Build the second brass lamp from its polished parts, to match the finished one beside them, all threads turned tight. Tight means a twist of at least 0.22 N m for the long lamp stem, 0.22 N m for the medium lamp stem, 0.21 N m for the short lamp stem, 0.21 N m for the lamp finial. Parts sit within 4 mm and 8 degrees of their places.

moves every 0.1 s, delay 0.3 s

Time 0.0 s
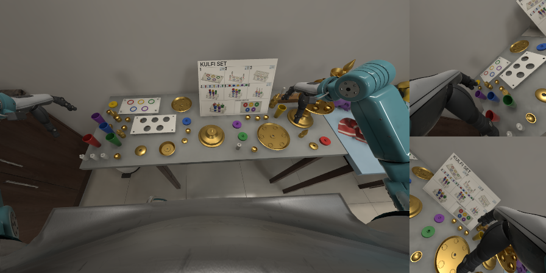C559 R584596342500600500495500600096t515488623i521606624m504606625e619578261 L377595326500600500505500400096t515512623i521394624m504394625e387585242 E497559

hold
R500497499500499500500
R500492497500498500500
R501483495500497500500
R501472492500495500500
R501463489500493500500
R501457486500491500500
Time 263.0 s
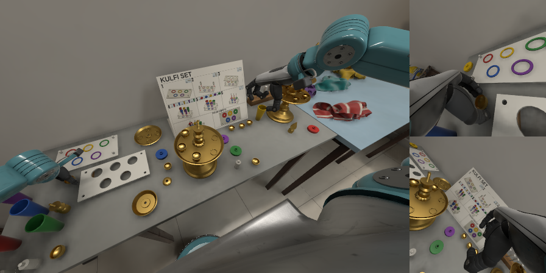C549 R547568343500600500441500581034t515513610i515581611m506543575e625528288 L371626304500600500594500465042t515482624i524425626m506424625e378556227 E476550

Lt500496500i500507500m500505500
Lt500496500i500507500m500505500
Lt500496500i500502499m500505500
Lt500501500m500505500
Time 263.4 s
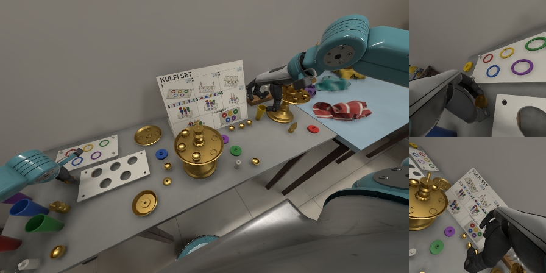C549 R547568343500600500441500581034t515513610i515581611m506543575e625528288 L371626304500600500594500465030t515477624i524433626m506430625e378556227 E476550

Lm500505500
Lt500496499i500503499m500501499
Lt501490498i499505499m500501499
Lt501487497i499506499m500502498
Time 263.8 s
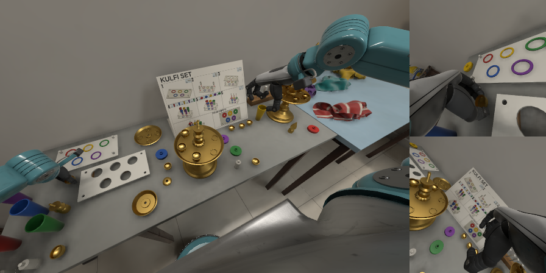C549 R547568343500600500441500581034t515513610i515581611m506543575e625528288 L371626304500600500594500465026t515477625i524435625m506436626e378556227 E476550

Lt501489498
hold
Lm500504499
L500497500i499507498
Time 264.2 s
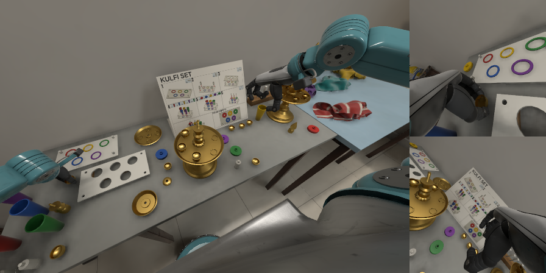C549 R547568343500600500441500581034t515513610i515581611m506543575e625528288 L371626304500600500594500465024t515474624i524436626m506436625e378556227 E476550

L500492500
L500485500t501489498e497491499
L501478500500501500500e496487497
L501471495500503500500
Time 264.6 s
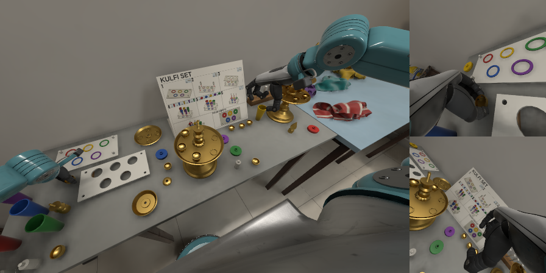C549 R547568343500600500441500581034t515513610i515581611m506543575e625528288 L371625304500600500594500465023t515474624i524436626m506436625e378556226 E476550

L501466489500507500500
L503464481500512500500
L506463476500516500500
L518468478499520500500
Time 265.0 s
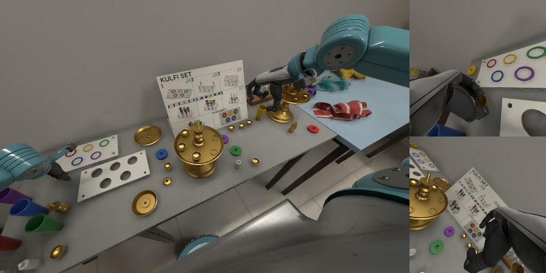C550 R547568343500600500441500581034t515513610i515581611m506543575e625528288 L371615303500600500593500462023t515474625i524436626m506436625e375550222 E476550

L531473484499523500500
L542480492500523500500
L549486498500522499500
L553490502499522499500e500497509
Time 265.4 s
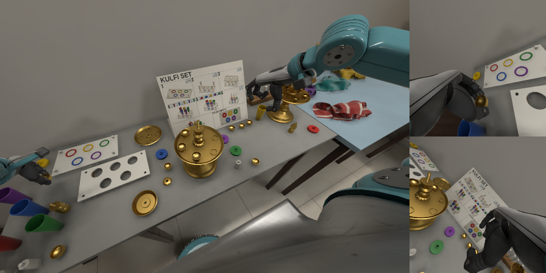C549 R547568343500600500441500581034t515513610i515581611m506543575e625528288 L379599293499600500577501436023t515474625i524436626m506436625e373544208 E476550

L554493504499521500500e501496518
L554494505500520500500
L554494505500520499500
L554494505500520499500
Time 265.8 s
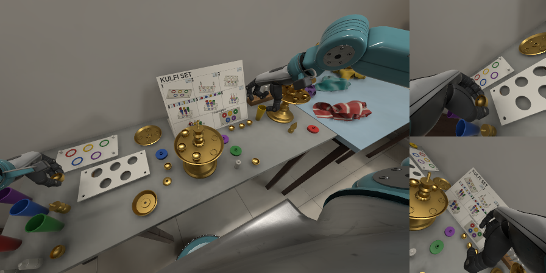C549 R547568343500600500441500581034t515513610i515581611m506543575e625528288 L400594293499600500552500415023t515474625i524436626m506436625e373542211 E476550

L554494504500520500500
L553494504500520500500e509500533
L553494505500520499500e511497535
L554494505500520499500e514498537
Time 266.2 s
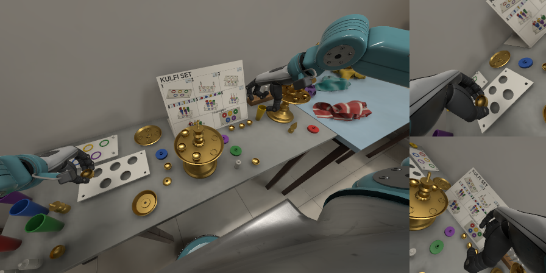C549 R547568343500600500441500581034t515513610i515581611m506543575e625528288 L424591295499600500525500403023t515474625i524436626m506436625e375543223 E476550

L554494505500520499500e517499538
L553493505500520499500e520498538
L553494505500520500500e522498538
L553494505500520500500e526498537
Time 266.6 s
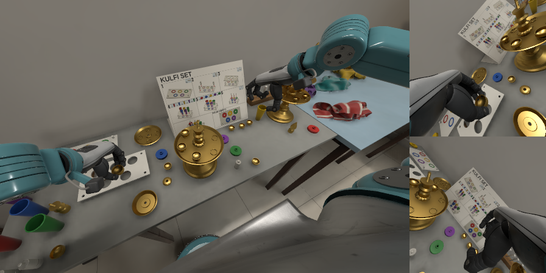C549 R547568343500600500441500581034t515513610i515581611m506543575e625528288 L444589297499600500499500400023t515474625i524436626m506436625e380543239 E476550

L554494504500520500500e528497536
L554494504500520499500e529497533
L553494505500520499500e532497531
L553494506500520499500e535497529
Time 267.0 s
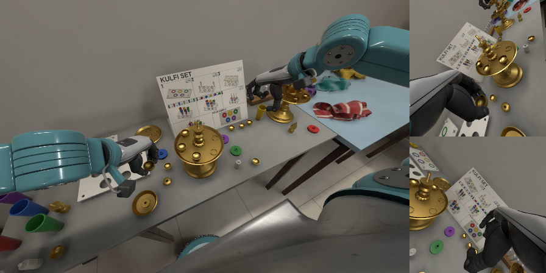C549 R547568343500600500441500581034t515513610i515581611m506543575e625528288 L470586299499600500466500406023t515474625i524436626m506436625e391541255 E476550

L553495506500520500500
L551497511500519500500
L548499517500518499500
L537504523501514499500
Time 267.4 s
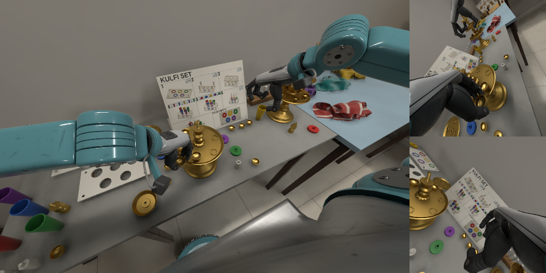C549 R547568343500600500441500581034t515513610i515581611m506543575e625528288 L491584301499600500442499418023t515474625i524436626m507436625e407540269 E476550

L523509528501510499500
L509511526
L501509520
L498505511
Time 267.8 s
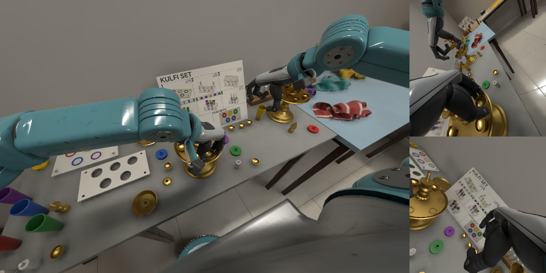C549 R547568343500600500441500581034t515513610i515581611m506543575e625528288 L509585309499600500424499434023t515474625i524436626m507436625e421541276 E476550

hold
hold
hold
hold
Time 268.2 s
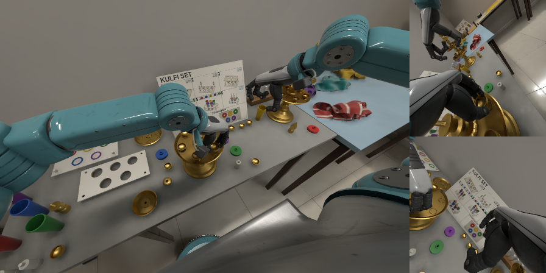C549 R547568343500600500441500581034t515513610i515581611m506543575e625528288 L510588316500600500423500436023t515474625i524436626m507436625e423543276 E476550

L500503500
L500506501
L500508501
L501508500
L501507500
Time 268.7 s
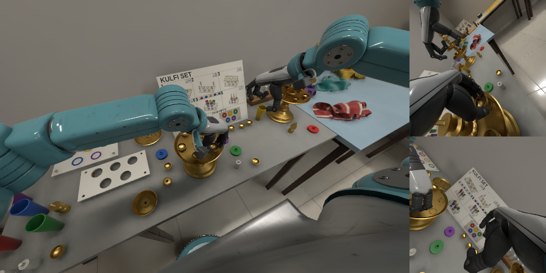C549 R547568343500600500441500581034t515513610i515581611m506543575e625528288 L510590317500600500423500436023t515474625i524436626m507436625e423544276 E476550

L500506500i499508498m500503499
hold
hold
hold
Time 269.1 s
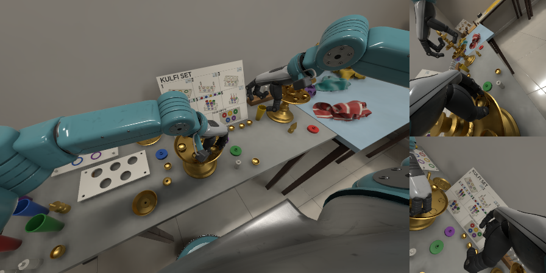C549 R547568343500600500441500581034t515513610i515581611m506543575e625528288 L510592317500600501423500436023t515474625i524436626m507436625e423546276 E476550

Lt501494499i499504499m500502499
Lt501500500i499500500m500501500
Lt500501500i500499500m500499500
Lt500501500i500498500m500498500
Lt500502500i500498500m500497500
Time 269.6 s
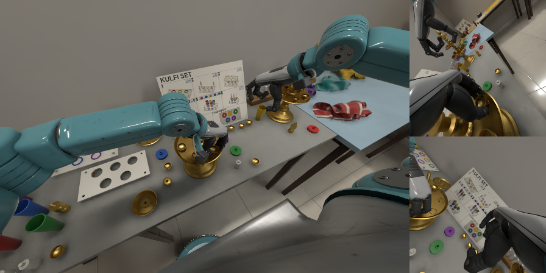C549 R547568343500600500441500581034t515513610i515581611m506543575e625528288 L510592317500600501423500436024t515475625i524436626m507436625e423546276 E476550

Lt500503500i500497500m500497500
Lt500507500i500491500m500491500
Lt500505500
Li500492500
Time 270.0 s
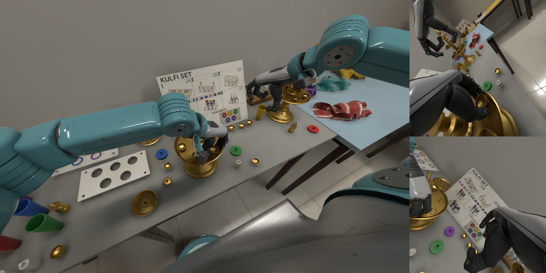C549 R547568343500600500441500581034t515513610i515581611m506543575e625528288 L510593317500600500423500436029t515477625i524433626m507433625e423546276 E476550

hold
Li500494500
hold
L501497500e500495501
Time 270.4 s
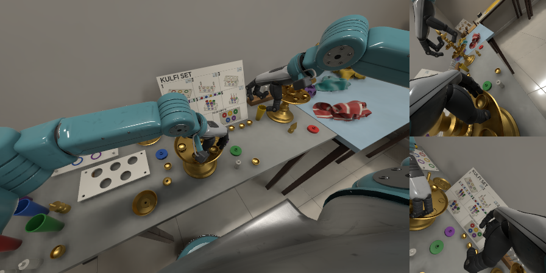C549 R547568343500600500441500581034t515513610i515581611m506543575e625528288 L510593317500600500423500436041t515482625i524427625m507425625e423546276 E476550

L501492500t500499500i501495500e500491501
L499485499i501496500
L497478496i500501500
L492479489500499500500i500503500
L485487481500498500500
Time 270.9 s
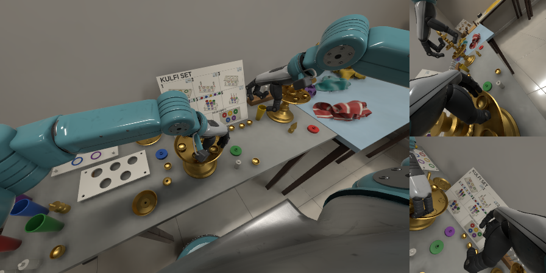C550 R547568343500600500441500581034t515513610i515581611m506543575e625528288 L510590316500600500423500436044t515482625i524422625m507425625e423543276 E476550

L478496476500497500500
L473500476500496500500
L469502480499496500500
L465504487499496500500
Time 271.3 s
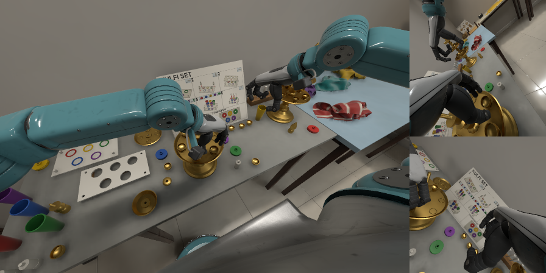C549 R547568343500600500441500581034t515513610i515581611m506543575e625528288 L504583309500600501425501434042t515481625i524424625m507425625e415540273 E476550

L463506494499496500500e470500479
L462507499499496501500
L462507502499496501500
L463508503499496500500
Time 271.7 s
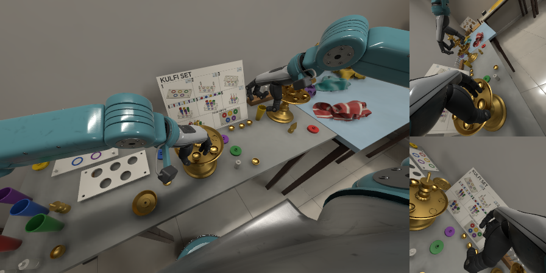C549 R547568343500600500441500581034t515513610i515581611m506543575e625528288 L491584303500600501429501430042t515481625i524424625m507425625e402541265 E476550

L464511505500496500500
L466516507500496500500
L470522508500496501500
L474526509500496501500
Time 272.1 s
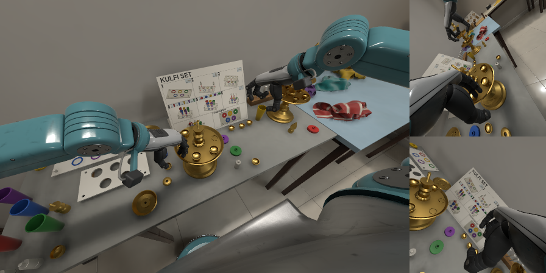C549 R547568343500600500441500581034t515513610i515581611m506543575e625528288 L475588304500600500433500426042t515481625i524424625m507425625e391543255 E476550

L480531509500496500500
L486534510500496500500
L491535510500497500500
L495535509500497500500e504516500
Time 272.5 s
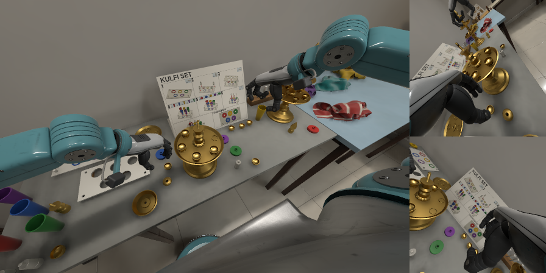C549 R547568343500600500441500581034t515513610i515581611m506543575e625528288 L463597307500600500438500422042t515482625i524424625m507425625e387549248 E476550

L498531507e505513502
L499522505
L500512503501499500500
hold
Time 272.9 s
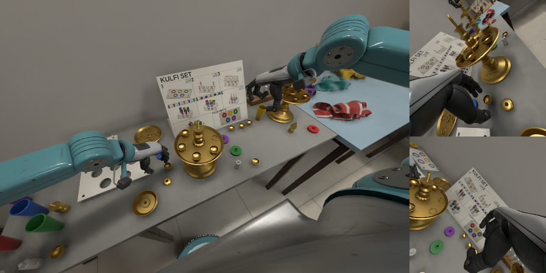C549 R547568343500600500441500581034t515513610i515581611m506543575e625528288 L459614312500600499441500419042t515481625i524424625m507425625e388556248 E476550

L500501500
hold
hold
hold
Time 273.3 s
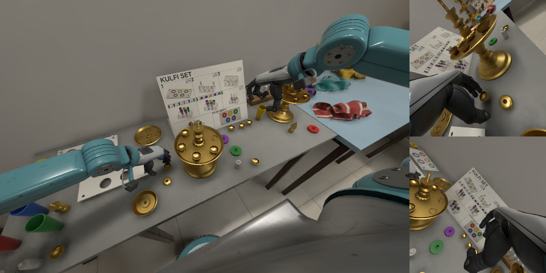C549 R547568343500600500441500581034t515513610i515581611m506543575e625528288 L459617313500600500442500419042t515481625i524424625m507425625e389558248 E476550

L503502504t500501500m500499500
L505504508
L509507512
L511510515499499500500
L508514512
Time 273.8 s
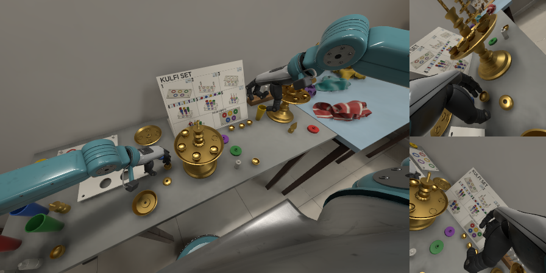C549 R547568343500600500441500581034t515513610i515581611m506543575e625528288 L460618314500600500442500418042t515482625i524424625m507424625e390558249 E476550

L504515506500500500500
L501513501
L500509500
L500505500
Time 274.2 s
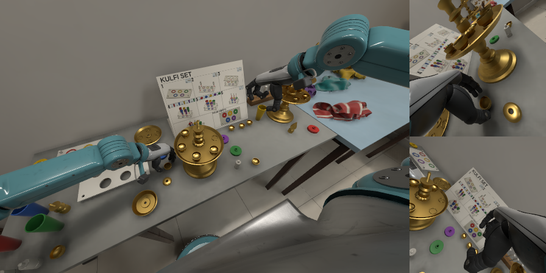C550 R547568343500600500441500581034t515513610i515581611m506543575e625528288 L463623319500600499443499418043t515482625i524424625m507424626e395562253 E476550

hold
hold
L500500500
Lt500496500i500502500m500503500
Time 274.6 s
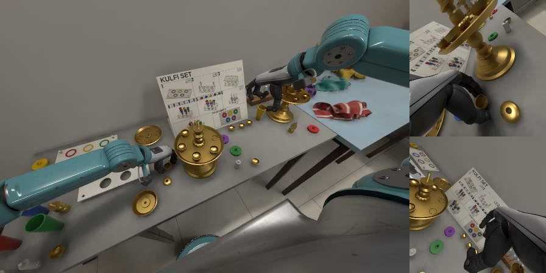C549 R547568343500600500441500581034t515513610i515581611m506543575e625528288 L464626319500600500442500418043t515482625i524424625m507424626e395563253 E476550

Lt500494500i500505500m500505500
Lm500505500
Lt500495500i500504500m500506500
Lt500495500i500504500m500506500
Lt500495500i500504500m500506500
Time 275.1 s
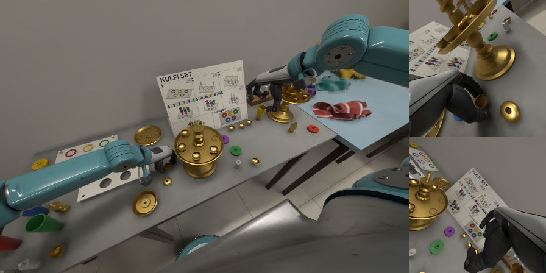C549 R547568343500600500441500581034t515513610i515581611m506543575e625528288 L464626319500600500442500418033t515477625i524429625m507429625e395563253 E476550

Lt500494500i500504500m500506500
Lt500500499i500504500m500500499
Lt500500499i500505500
Lt500494499i499501500m500504499
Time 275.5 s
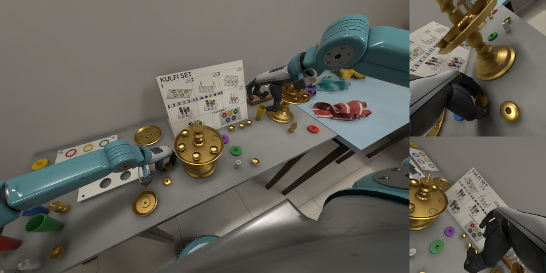C549 R547568343500600500441500581034t515513610i515581611m506543575e625528288 L464626319500600500442500418025t515474625i524433625m507434626e395563253 E476550

Lt501488498i499501499m499506499
Lt501490498
Lt501491498i500502499
Li500504499
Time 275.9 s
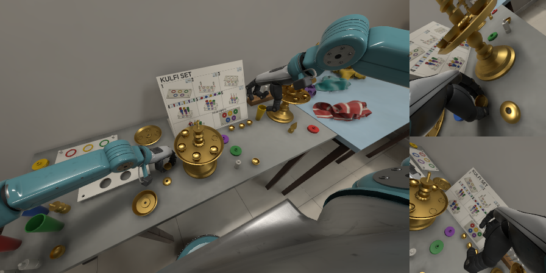C549 R547568343500600500441500581034t515513610i515581611m506543575e625528288 L464626319500600500442500418024t515473625i524433625m506434626e395563253 E476550

hold
L500497500t500492498
L500492500
L499486499
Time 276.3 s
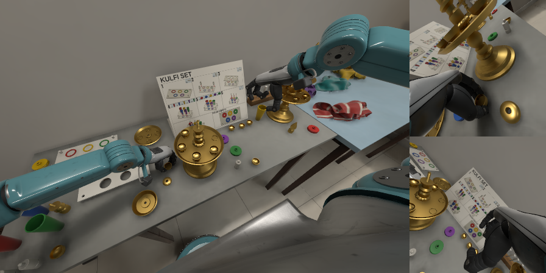C549 R547568343500600500441500581034t515513610i515581611m506543575e625528288 L464626319500600499442500418023t516472625i524433625m506434626e395563253 E476550

L498483497
L493484492
L488486488
L488486497500501500500
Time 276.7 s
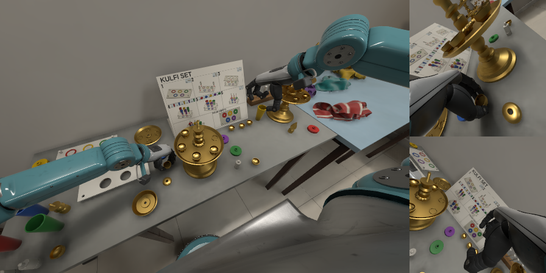C549 R547568343500600500441500581034t515513610i515581611m506543575e625528288 L463620318500600500442500418023t516472624i524433625m506434626e394561253 E476550

L490485510500502500500e497485503
L490482526500503500500t499492498m500506498
L491478537500504500500
L493474542500505500500t499491498
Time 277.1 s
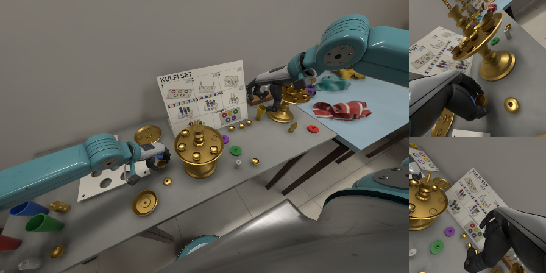C549 R547568343500600500441500581034t515513610i515581611m506543575e625528288 L459615317500600500441500419023t516472624i524433625m506435626e390556250 E476550

L498473542500505500500t500490498i499504499
L509471540500505500500t501489497m500507497
L520471535500505500500t501488497
L530472528501505501500
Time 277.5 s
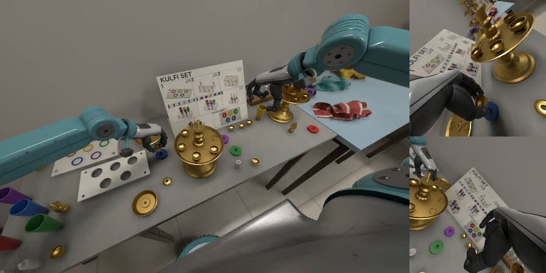C549 R547568343500600500441500581034t515513610i515581611m506543575e625528288 L456604334500600499436500423023t515473624i524434625m506435626e397550259 E476550

L538475521501505501500i499505499
L544477515501505500500e535485521
L546480509500505500500
L547483503500504500500
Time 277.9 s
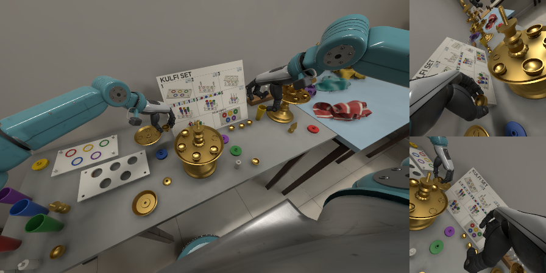C549 R547568343500600500441500581034t515513610i515581611m506543575e625528288 L468592347500600499430499429023t515472624i524434625m506435625e411545271 E476550

L548488497501504500500
L542497489501504500500
L533504483500503500500
L521507483
